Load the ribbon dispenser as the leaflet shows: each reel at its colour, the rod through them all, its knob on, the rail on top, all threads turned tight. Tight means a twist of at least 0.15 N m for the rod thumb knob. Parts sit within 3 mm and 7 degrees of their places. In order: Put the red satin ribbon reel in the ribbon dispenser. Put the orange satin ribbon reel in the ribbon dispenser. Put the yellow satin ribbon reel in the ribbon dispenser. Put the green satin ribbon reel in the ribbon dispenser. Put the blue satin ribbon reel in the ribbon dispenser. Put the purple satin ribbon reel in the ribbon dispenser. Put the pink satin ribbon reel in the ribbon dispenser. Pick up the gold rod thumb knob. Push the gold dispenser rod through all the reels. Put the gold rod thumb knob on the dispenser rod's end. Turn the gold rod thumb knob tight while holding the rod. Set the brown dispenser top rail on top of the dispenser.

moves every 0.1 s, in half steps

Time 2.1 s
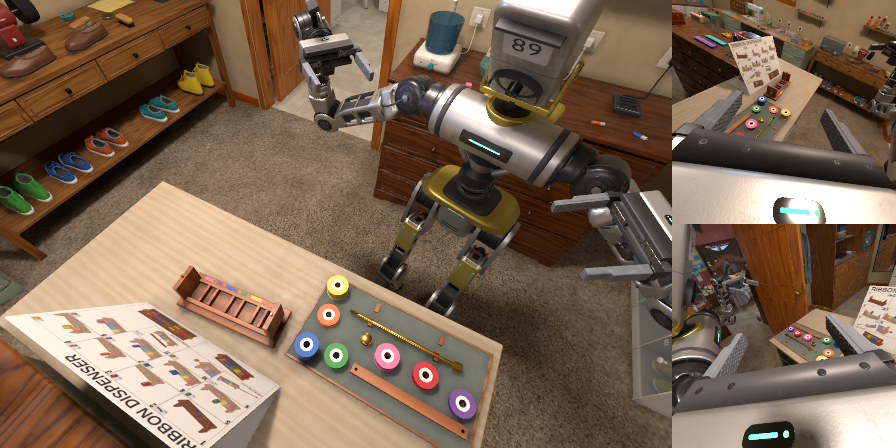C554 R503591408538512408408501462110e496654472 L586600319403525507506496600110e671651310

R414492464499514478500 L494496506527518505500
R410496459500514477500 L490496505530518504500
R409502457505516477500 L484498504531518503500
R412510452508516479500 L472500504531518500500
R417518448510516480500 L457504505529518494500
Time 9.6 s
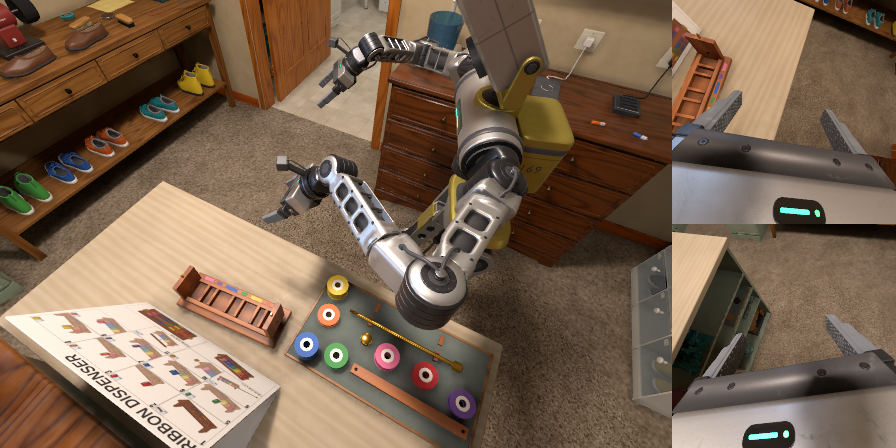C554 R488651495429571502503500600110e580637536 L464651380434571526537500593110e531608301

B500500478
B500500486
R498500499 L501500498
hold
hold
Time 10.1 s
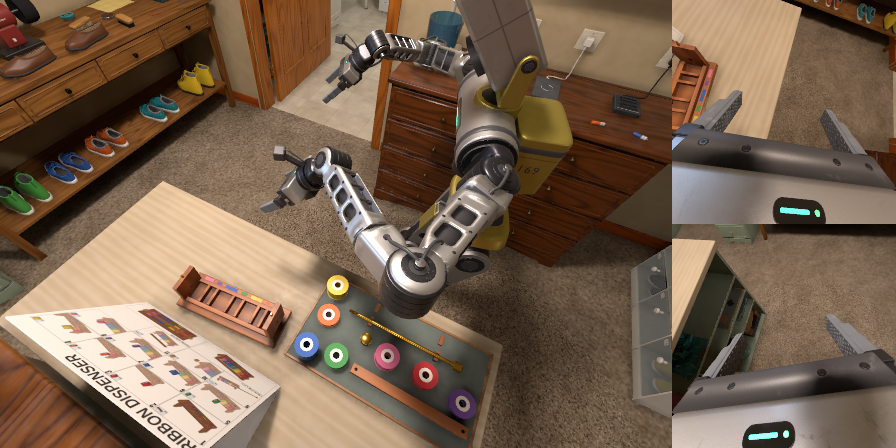C554 R492651500430571505508500600110e585637537 L462651386435571529542500591110e527608304

hold
R500500500
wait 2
B501500500
B509500501
B521500502
B534500503
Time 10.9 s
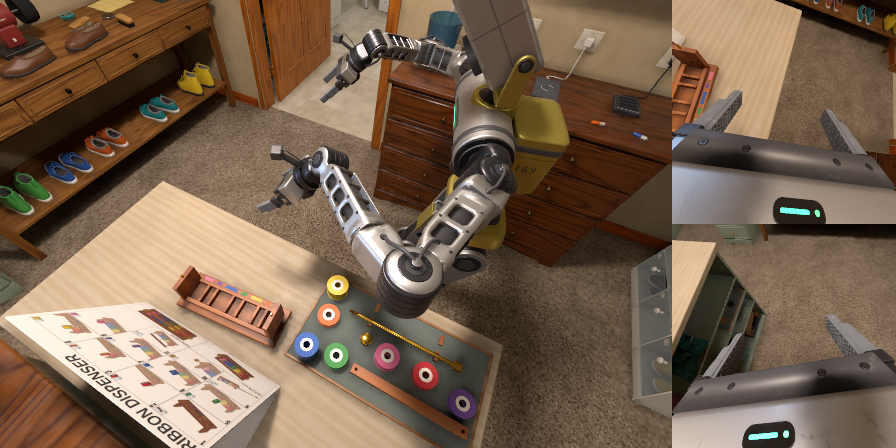C554 R489650501429571505508500600110e581637538 L459650386435570529541500591110e523608304

B545500504
B554500504
B560500505
B563501506
B563501506
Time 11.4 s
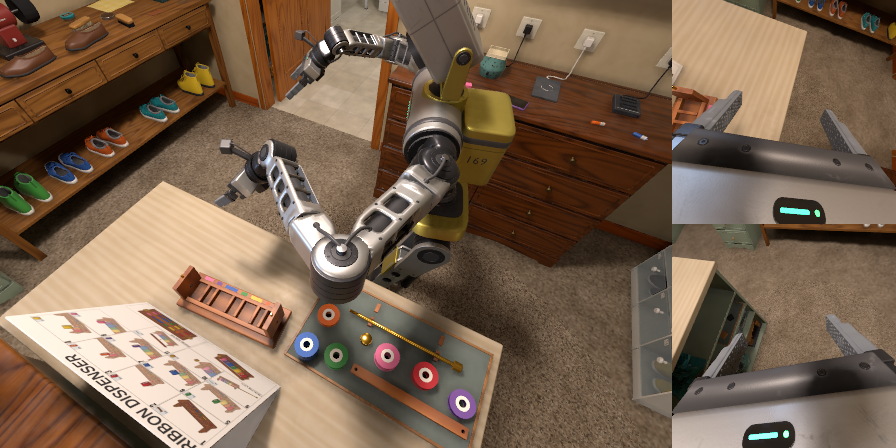C554 R458651506430571504506500600110e551637545 L431651391435571528540500592110e497608310

B560500505
B554500504
B546500504
B536500503
B524500502
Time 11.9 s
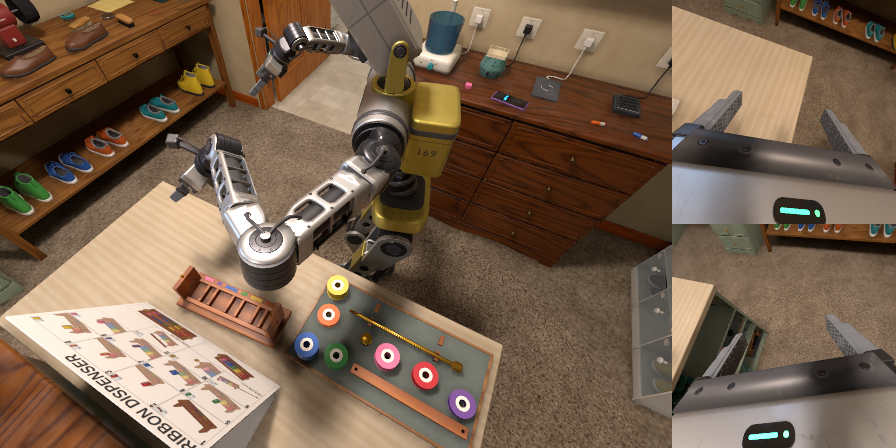C554 R430651510430571503504500600110e522637551 L404651395435571527538500592110e472608315

B511500501
B502500503
B499500509
B499500518
B500500526
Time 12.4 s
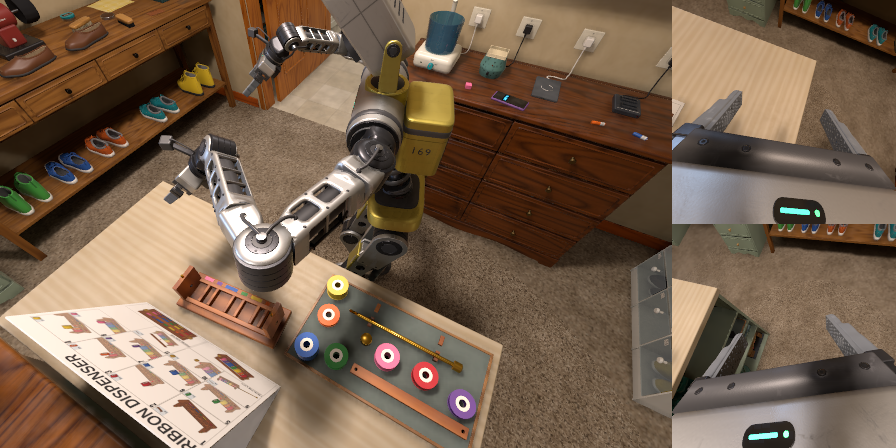C554 R425651508429571501501500600110e516637551 L403651392434571525536500593110e472608314

R498500499 B501500534
L501500498 B501500541
B500500548
R499500497 L501500498 B500500554
B500500560
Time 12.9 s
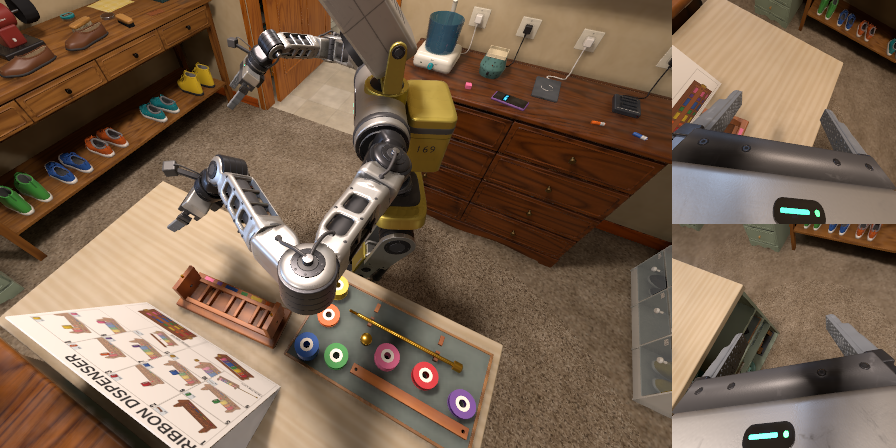C554 R413651488430571489485500599110e495638545 L410651370430570514520500598110e491608304

B500500565
B500500570
L501500498 B500500574
B500500578
B500500580
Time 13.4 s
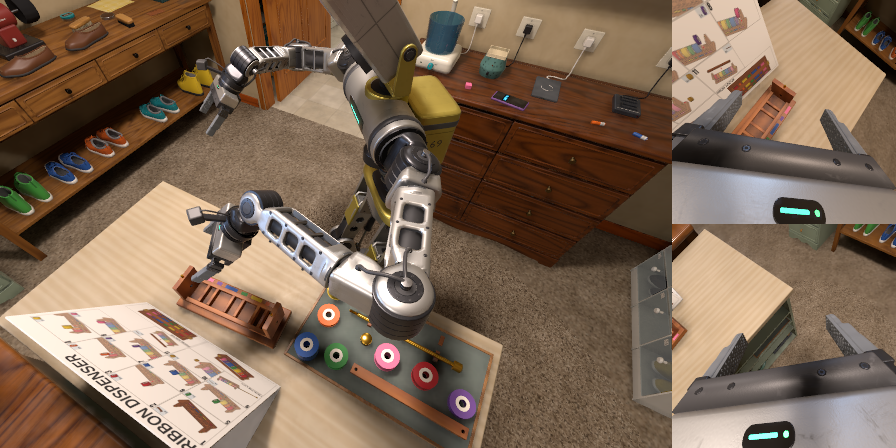C554 R401651452436571471460500591110e465638529 L430651337429570495493500600110e526608296

B500500582
B500500583
B500500584
R501500498 B500500583
B500500582
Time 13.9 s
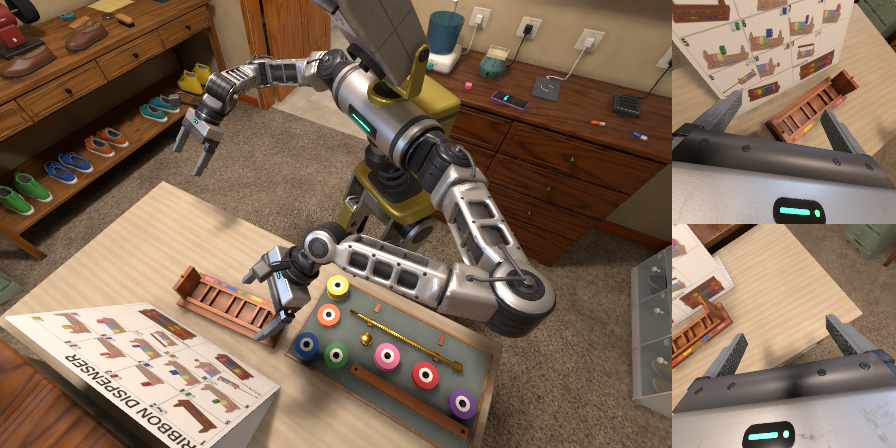C554 R400651408448571453433500575110e437638501 L462651308434570474463500593110e566608298

R500500500 B500500580
B500500577
B500500573
B500500569
B500500564
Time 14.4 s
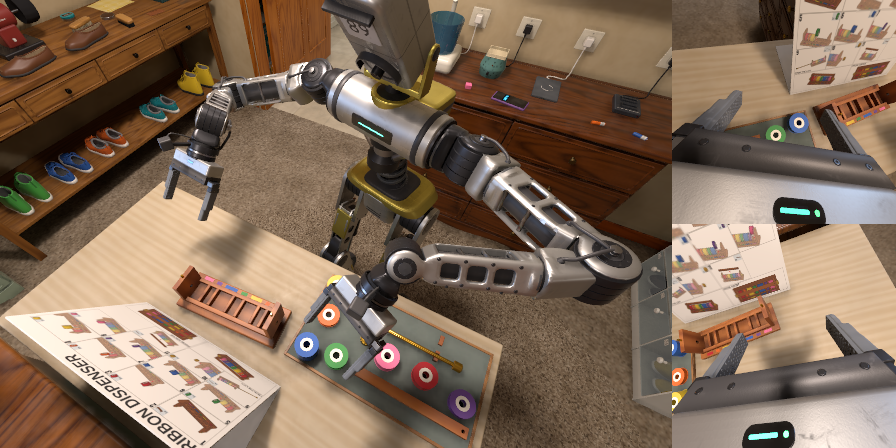C554 R410651369463571440415500553110e420638469 L498651291444570456438500579110e601608311

B500500558
R499500502 B500500552
B500500546
B500500539
R499500502 L497500501 B500500531
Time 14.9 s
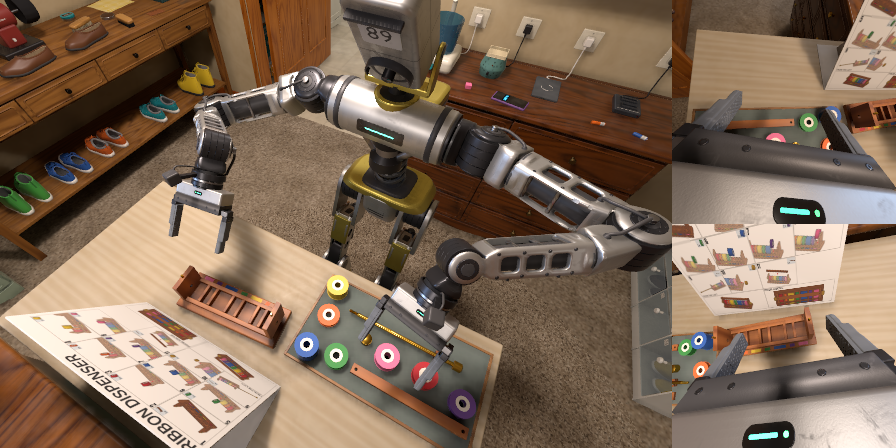C554 R423651346475571434407500536110e414638446 L525651286453570446425500566110e621608324

B500500523
B500500515
R499500502 L498500499 B500500508
hold
hold
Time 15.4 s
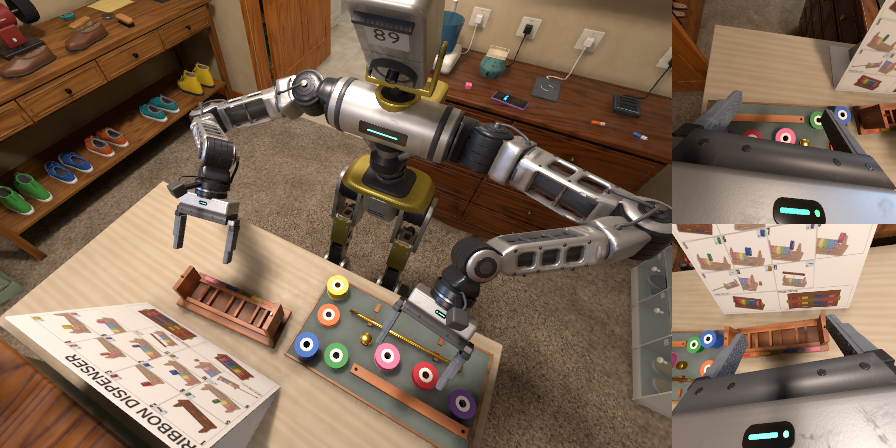C554 R427651341478571433405500531110e413638440 L531651285456570444421500562110e626608328

R512498496500490500462 L510514503500498500460
R525496489500480500500 L522532506503494499460
R537494485500472500500 L532548510504490498460
R544494482500468500500 L538558511504488498500
R546494481500464500500 L543564514504488498500
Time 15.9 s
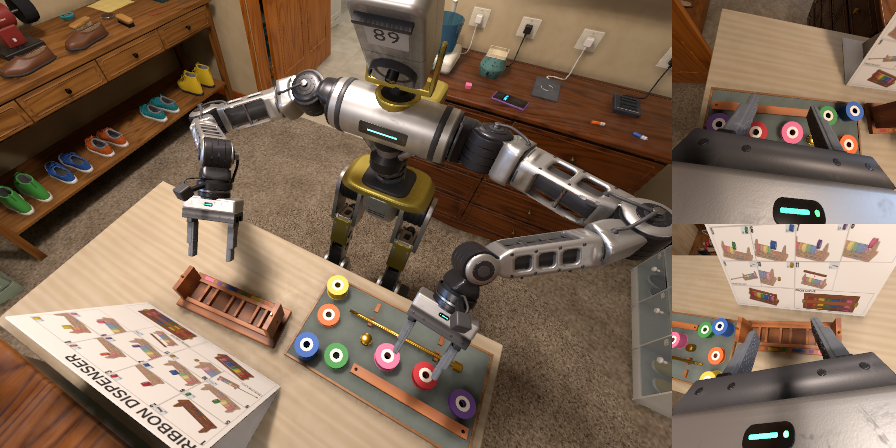C554 R434650338491571430401500513072e413638438 L537660287461572443417500557068e629612330

R549494481500464500500 L543566514504488498500
R548492482500464500500 L543566514504486498500
R548494482498464499500 L541564513504486498500
R545494483498464499500 L536554510503490499500
R545494483500464500500 L530544509503492499500
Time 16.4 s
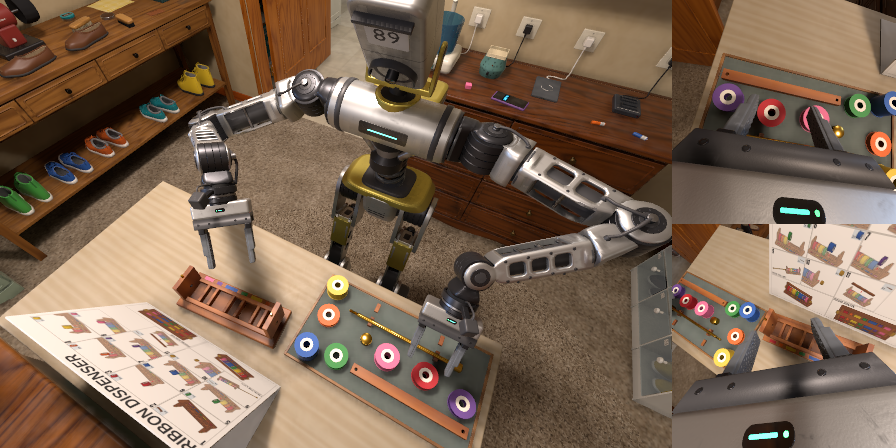C554 R447648333515571431402500479072e414639432 L548677290469574441412500547068e634618335

R547494484500464500500 L521530508503494499500
R546494486500464500500 L513520506501496498500
R546494486500464500500 L508512502
R546494486500466500500 L506508501
R546494486500466500500
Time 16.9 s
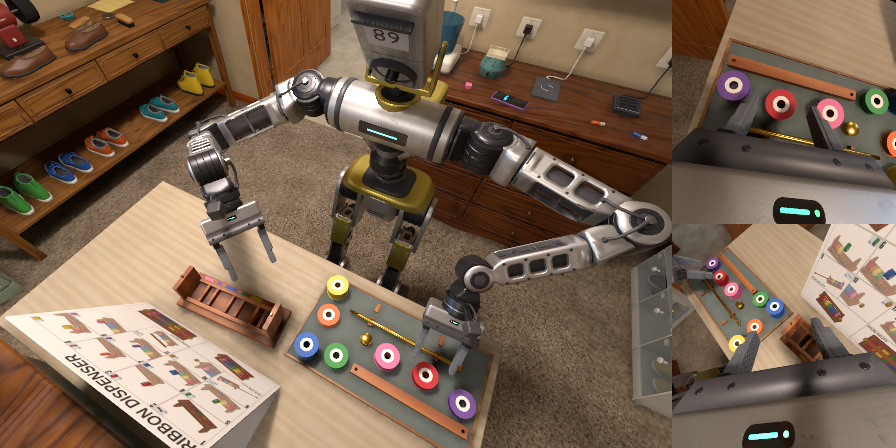C554 R460647329537571440415500448072e416640422 L552682291471575441410500544068e636619336

R543492486500466500500
R535494488500472500500
R526496492500480500500
R516498496500486500500
R510500499500492500500
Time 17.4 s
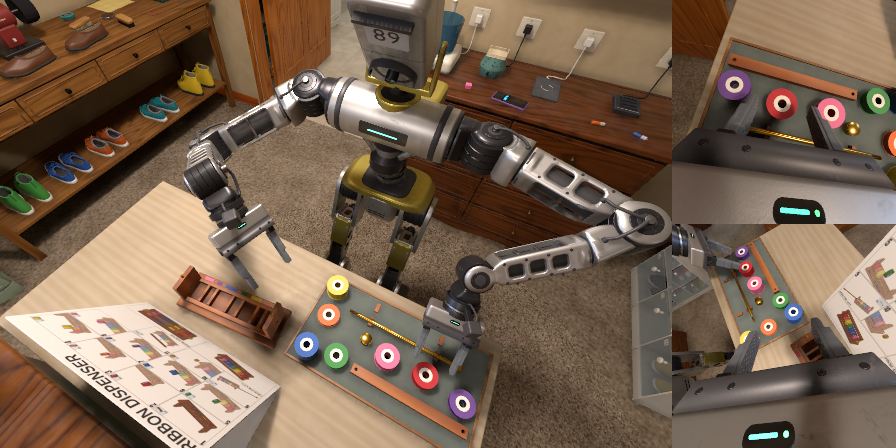C554 R468645326550571450429500429072e419640414 L552682292471575441410500544068e636619336

R505500499
hold
hold
hold
L493516489500498500500e486496485
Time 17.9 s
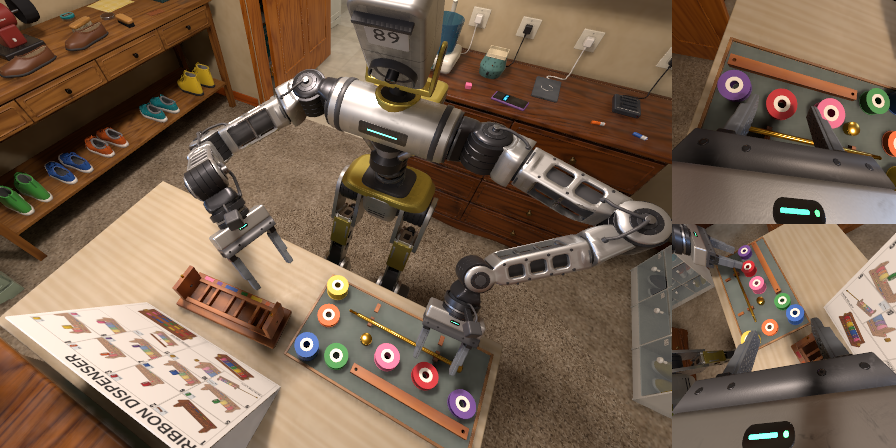C554 R469645326550571451430500428072e419640413 L552683291471575441410500544068e636619336

L487534476
L485546475
L491550483
L496540491
L499530497
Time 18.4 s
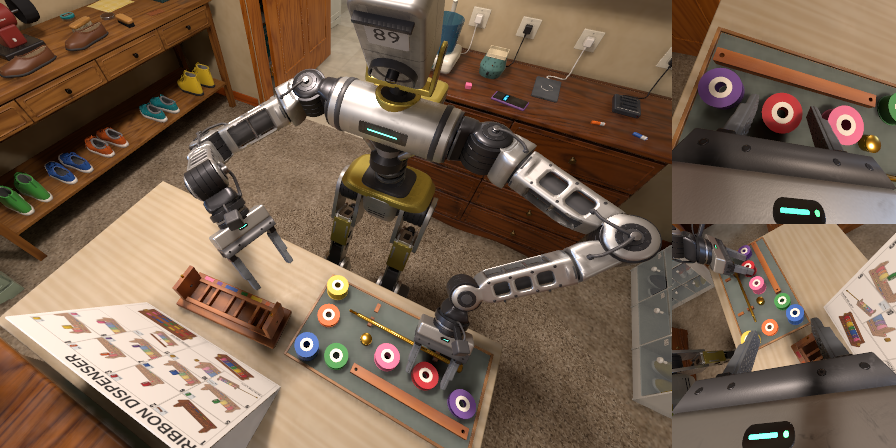C554 R469645326550571451430500429072e419640413 L549694286472575441410500543068e629621330

L499518502
L500512500
hold
hold
hold
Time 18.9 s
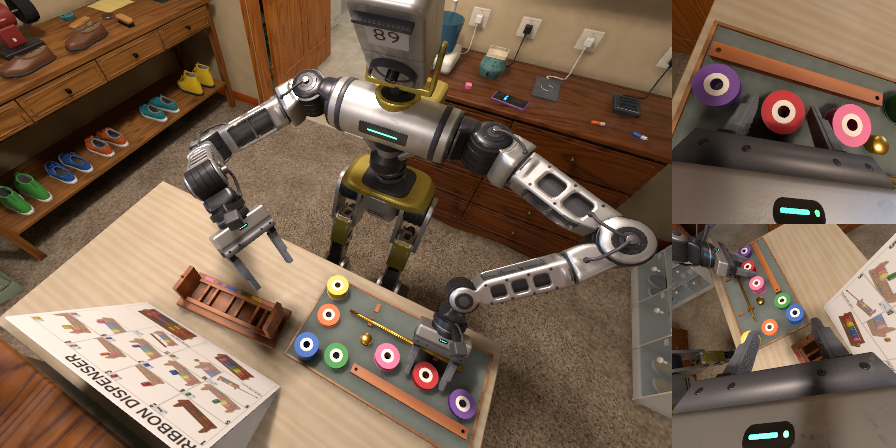C554 R469645326550571451430500429072e419640413 L549696286472575441410500543068e628622330

R500500500500498500497 L501500503502500501478
R500500500500498500497
L500500500500500500500
hold
R505502499500498500500 L500484500
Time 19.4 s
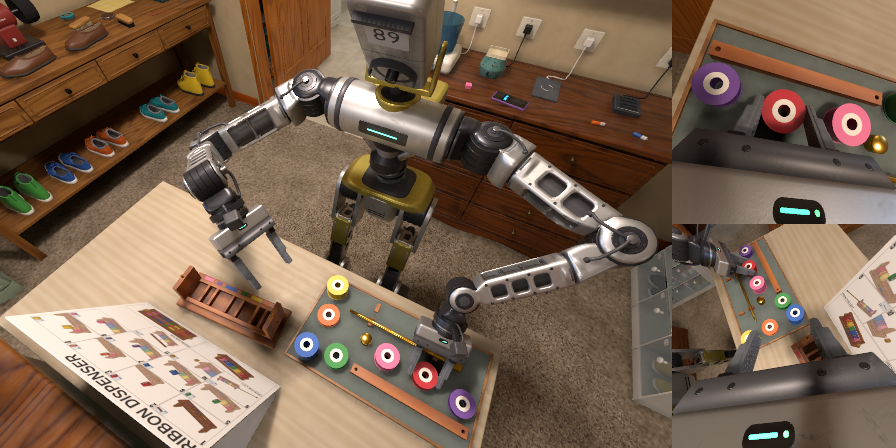C554 R469645326551571451431500428069e419640413 L549696287472576441410500543055e629622330

R512504496500494500500 L500454500
R523506493500488500500 L491428504501500503500
R531510488500484500500 L474412512504502509500e510472506
R537512485500482500500 L452420522510502518500e499476497
R540512484500480500500 L429444532514502527500e484486488
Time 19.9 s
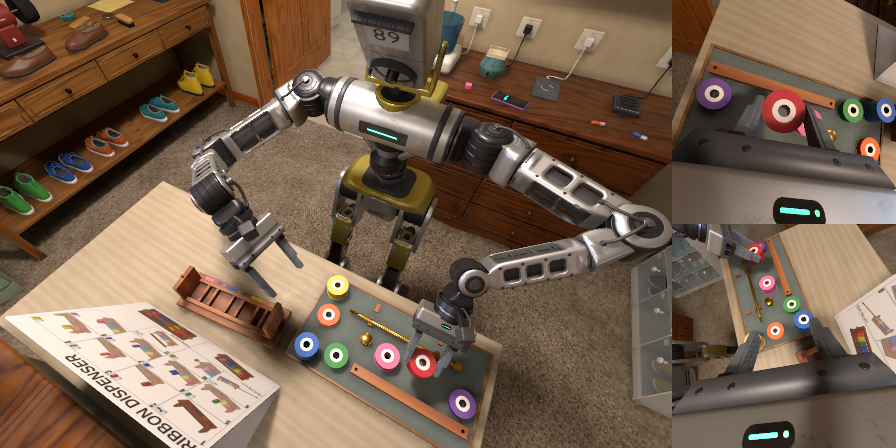C554 R476648323557571458441500419069e422641407 L542677290464575445411489544055e631617332

R543516484500480500500 L416466538515502533500e475494480
R546522481500480500500 L412476540517502534500
R547530480500484500500 L412480540519502535500
R545536480498490499500 L412482540519502535500
R539540482 L412482540517502534500e463510475
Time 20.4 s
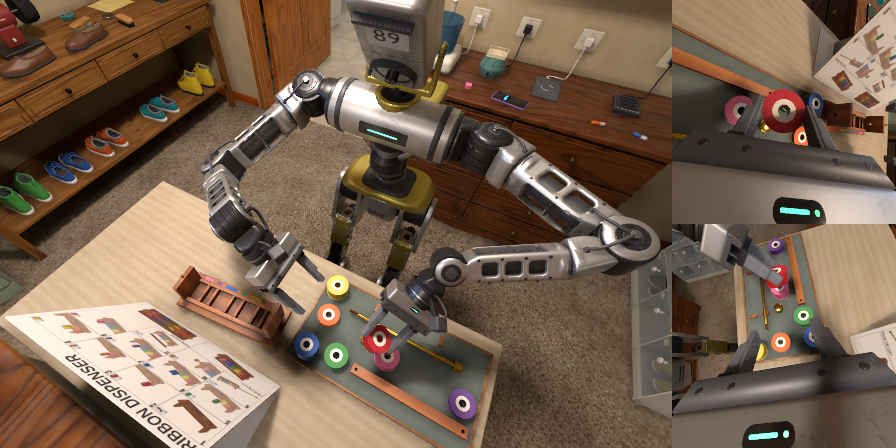C554 R489655318563571467453500412069e429644399 L518671301440568458420455540055e623618325

R535538481 L414480541517504534500e460514478
R528532484 L414478541516504535500e459522480
R521526489 L415476540515502533500e457526479
R514516492 L427474535512500526500e458524481
R510510495 L448472527507500516500
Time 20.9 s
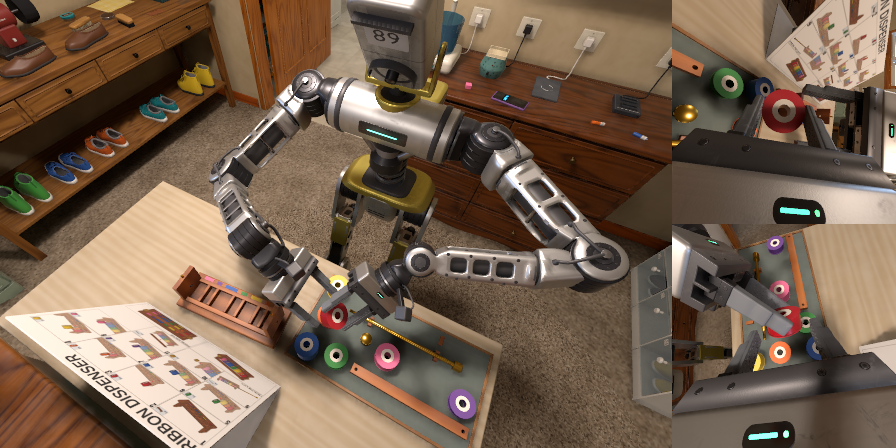C554 R494662315563570467453500412069e433647396 L498665311424555467436431534055e611623319

R507506497 L469474516
R504504498 L486484508
R503504499 L493492503
R503502499 L497496501
hold
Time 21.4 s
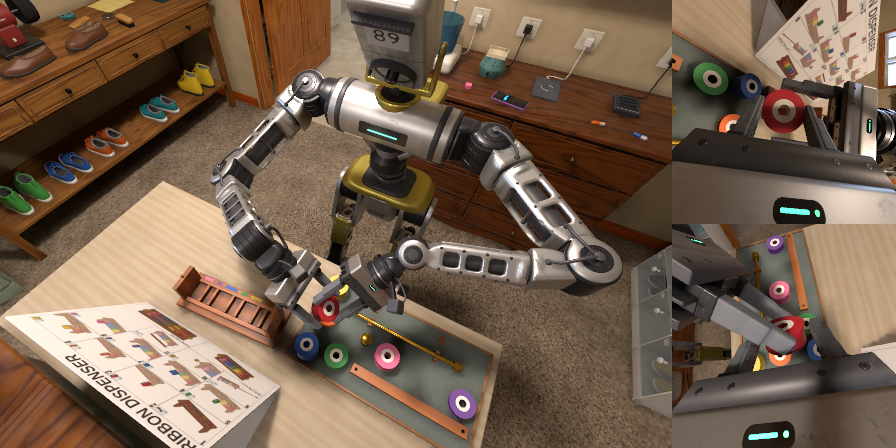C554 R496663314563570466453500412069e434648395 L494661313422553467438429533055e607623318

hold
R500500500 L500500500
hold
hold
R500500500500500500477
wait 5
L500500500500500500513
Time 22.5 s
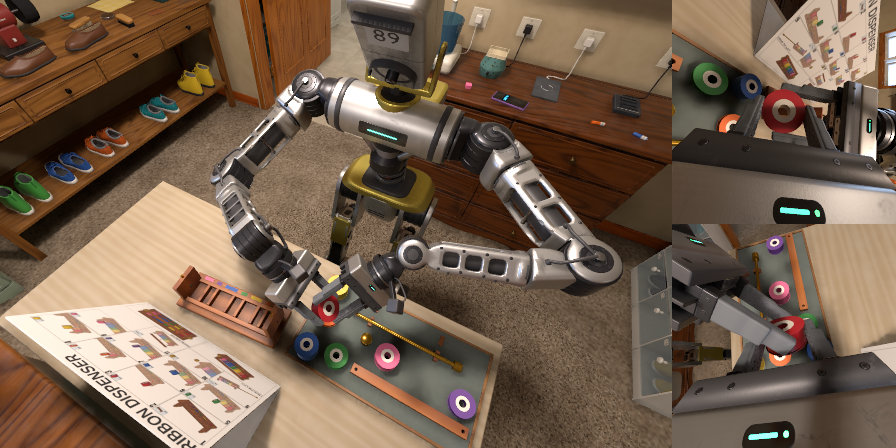C554 R496663314562570466453500412054e434648395 L494661313422553467438429533055e607623318

hold
hold
hold
L507490497
L521476489
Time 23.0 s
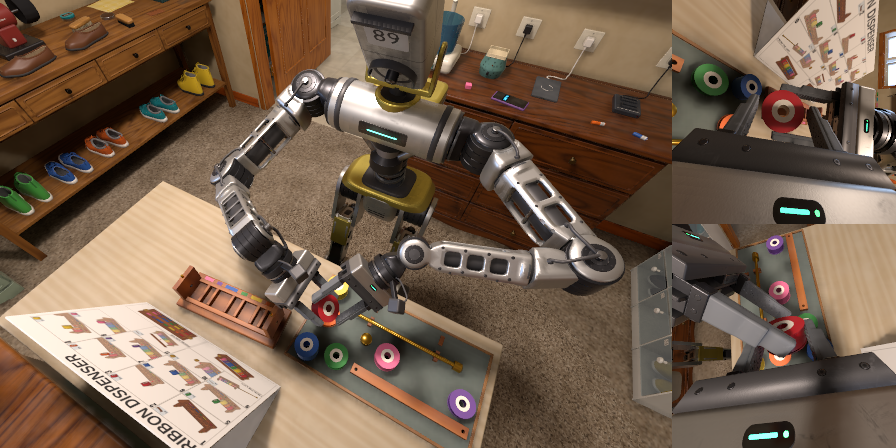C554 R496663314563570466453500412054e434648395 L495660312422553467438429533068e607622318

R492502502501500505500 L532470486498504496500
R475502503505500515500 L536476491493508489500
R457504505509498524500 L528494500487510483500
R446506507512498531500 L513518513482512480500e494480499
R439506508512498535500 L502536520481512477500
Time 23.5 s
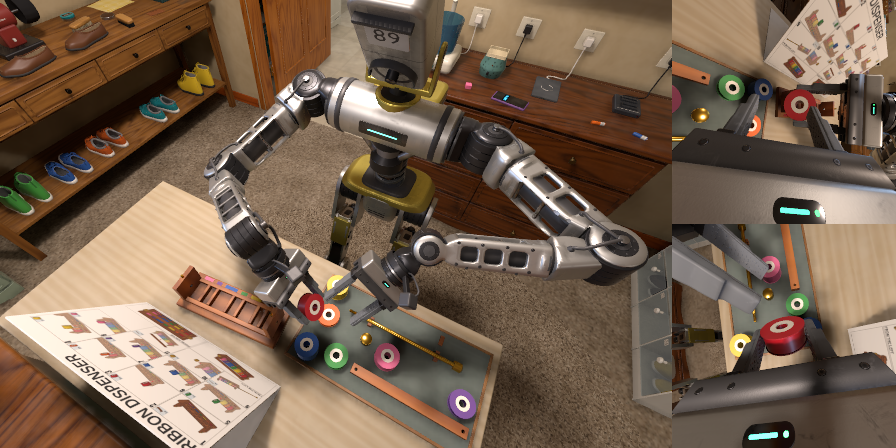C554 R486664315548583472454497411054e432642394 L501659312427560467432442546068e613616320

R437504508512498535500 L496540521481512477500
R437502508512498535500 L495542523483512478500
R437502508512498535500 L495542523483512478500
R435502510510498537500 L494542525481514477500
R435502510512498538500 L495542523481514477500
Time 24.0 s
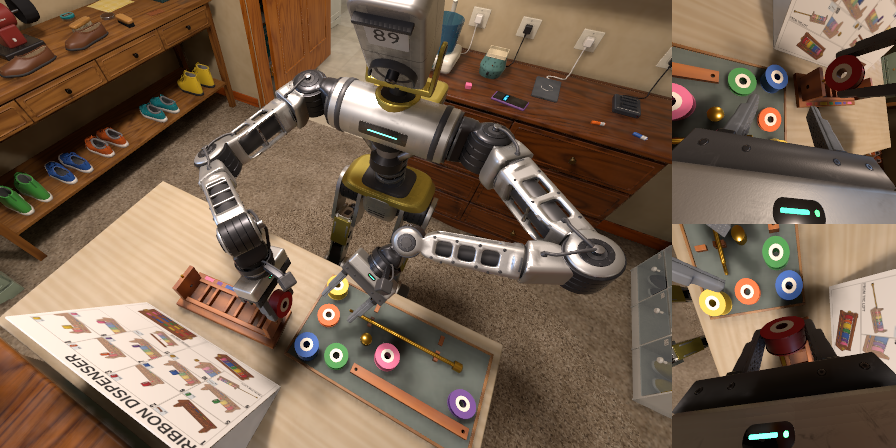C554 R469665318518597482458491410054e431632391 L500670319436568464429467562068e603617317

R437508508513498536500 L495540523483512478500e450500491
R439518508512498535500 L495540523483512478500e449498488
R454544507509498527500 L495538520483512478500e447500491
R479576504505498515500 L496538521483512478500
R498586499 L497532517485510482500
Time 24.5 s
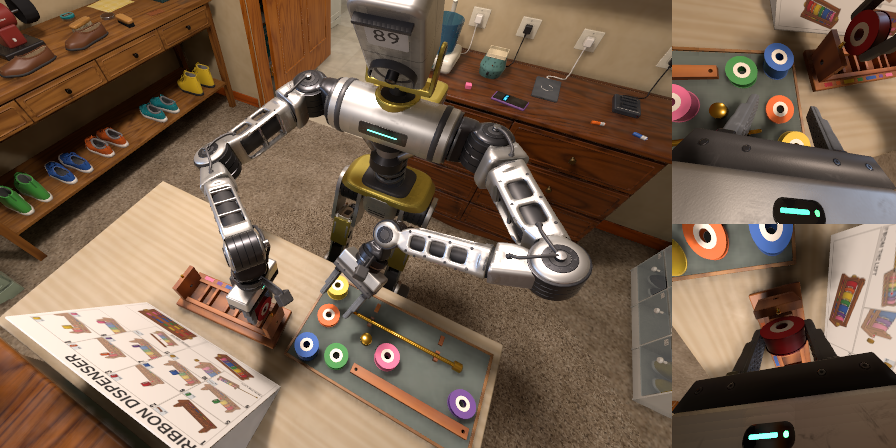C554 R457675320496600491461490408054e431631390 L499679324446574460432490573068e590617314

R504568498 L497524512489508487500
R503544499 L499514509494504491500
R503524499 L499508506496502495500
R500512500 L499506502498502496500
L499504502
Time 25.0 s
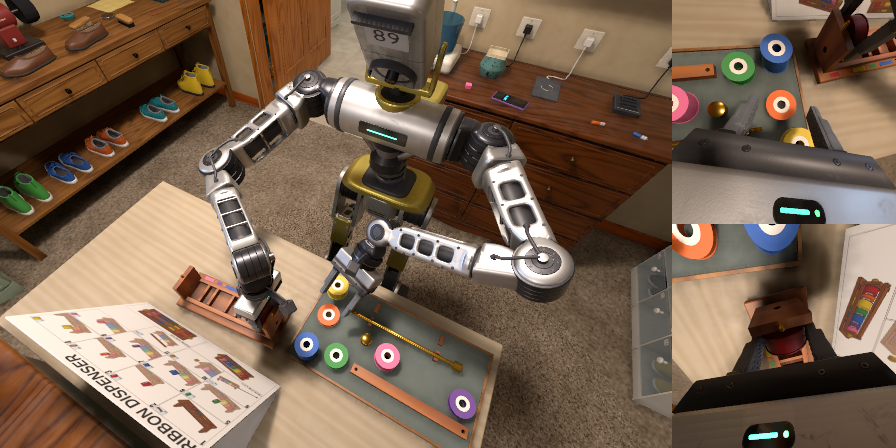C554 R458686319496599491462490408054e432636391 L498684326450575457435500576068e584618314

R500502500
hold
hold
R503504499 L491516492
R505506499 L480534483
R504510498500502500500 L478546482e480526502
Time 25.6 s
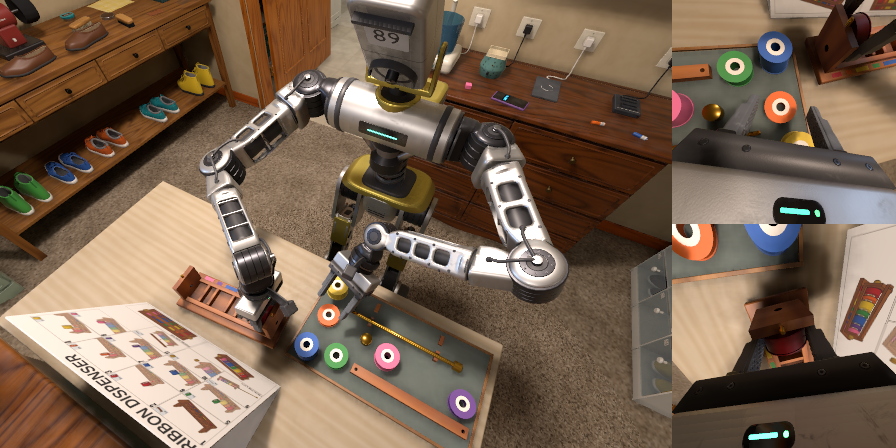C554 R459687319496599491462490408054e433636391 L496687325450576457435500576068e582621314

R501510498 L484548488e483522501
R502514501 L491540495
R502516501 L498530499
R500518500 L501520498
R497516501 L500512500
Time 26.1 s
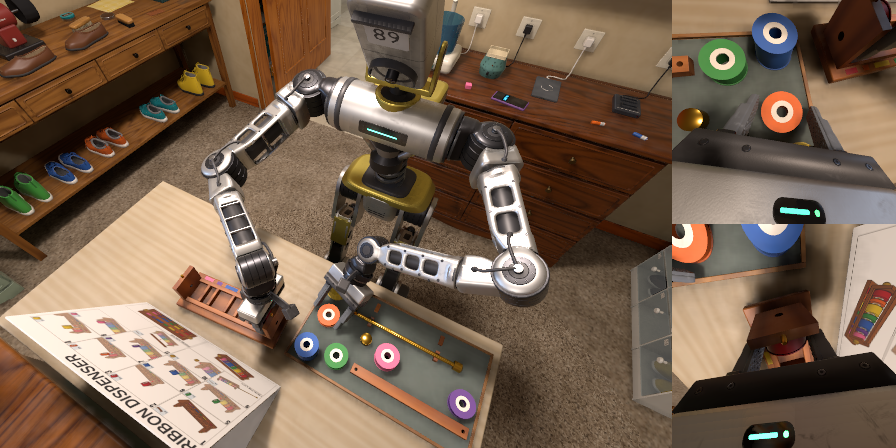C554 R459691319496599491461490409054e433638391 L494697323450576457435500576068e579626314

R497510501
hold
R500500500 L500500500
hold
R500500500500500500515 L500500500500500500479
hold
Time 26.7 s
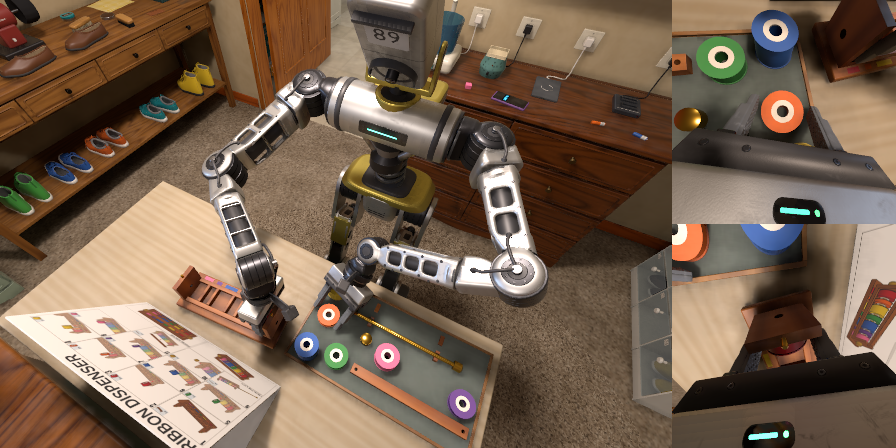C554 R459692319496599491461490409060e433638391 L494697323450576457435500576068e579627314

hold
hold
hold
hold
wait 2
R500496500 L500494500
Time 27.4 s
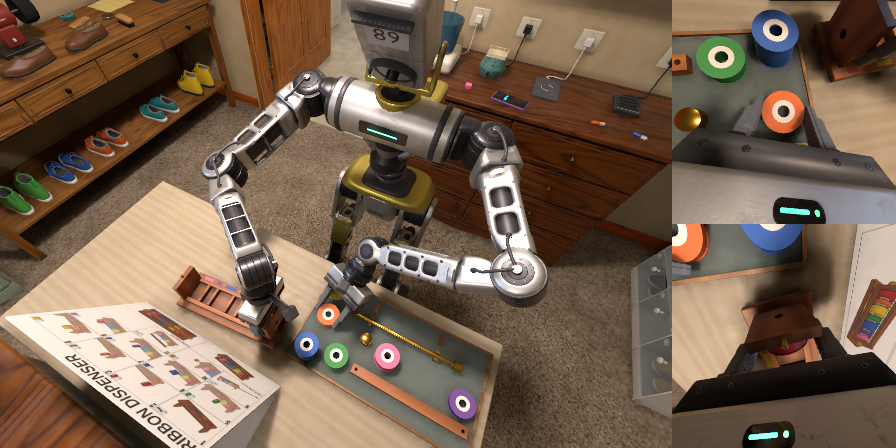C554 R459692319496599491461490409069e433638391 L494697323450576457435500576055e579627314

R500470500 L500470500
R500440500 L498440499502498501500e508460495
R501414503498500496500 L489420503506494509500e507454497
R499404509497500489500 L478416505513490517500e514462497
R500414516495500478500 L469432505519488523500
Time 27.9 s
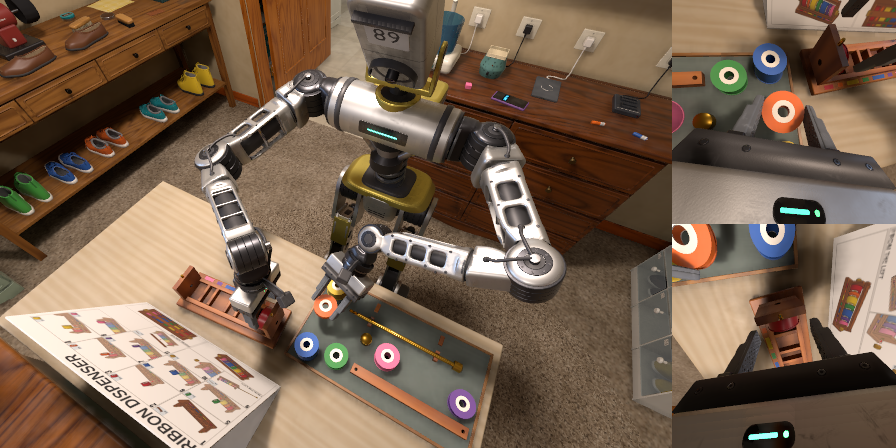C554 R459678319498599489460489409069e430631391 L493684323448575458433494574055e581618314

R500434523491502469500 L466452505521486527500
R501450526488502465500 L465466504521484527500
R500462528488502465500 L465474504521484527500
R500466528488502465500 L465478504523484528500
R500468528490502463500 L466480505523486528500e501526503
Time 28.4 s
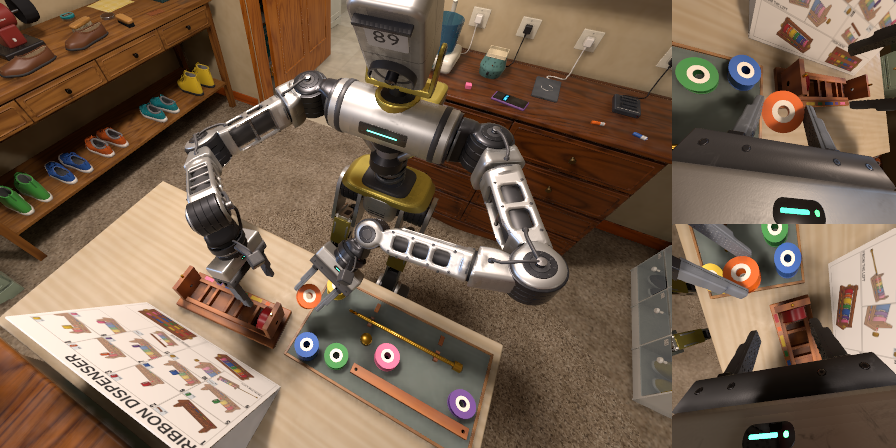C554 R458662326526595480457493410069e422633404 L483673325436568465428464560055e583622314

R501466526490502463500 L466480505520486529500e495526504
R499466525488502465500 L465478504520484529500e493526503
R502470524488502465500 L464478506521484527500
R509478520488502465500 L463474508519486526500
R530508504491500473500 L466470510515490518500
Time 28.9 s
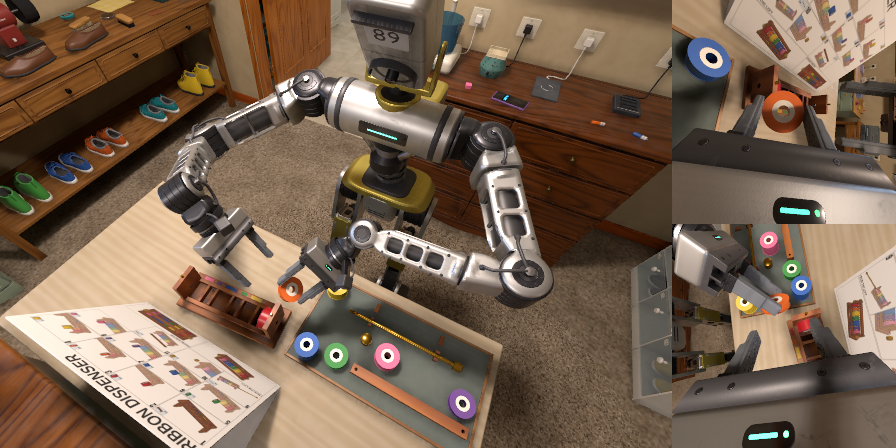C554 R459654333554578469453498412069e417638417 L474667326425557467434436540055e580630315

R548538487494500482500 L470470510508494510500
R547546480 L479478508504498505500
R535538484 L488488504
R521524489 L495494504
R511514493
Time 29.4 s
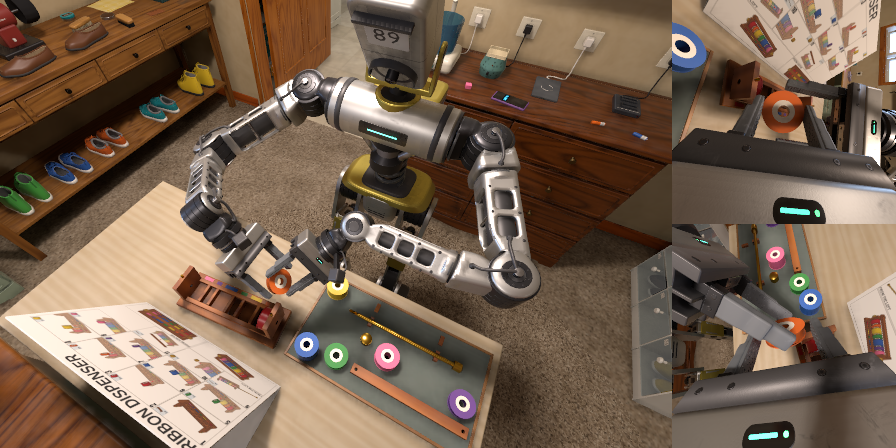C554 R469662330562571467453500412069e420644416 L468661328422554468438429533055e576630315

R505506496
L500500500
hold
hold
R500500500500500500476
hold
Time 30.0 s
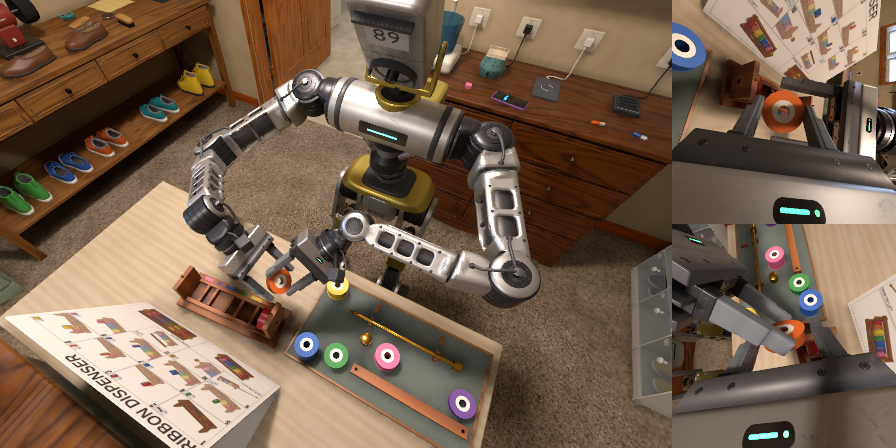C554 R470663329562571467453500412067e420645415 L468661328422554468438429533055e576630315

hold
hold
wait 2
L500500500500500500513
hold
hold
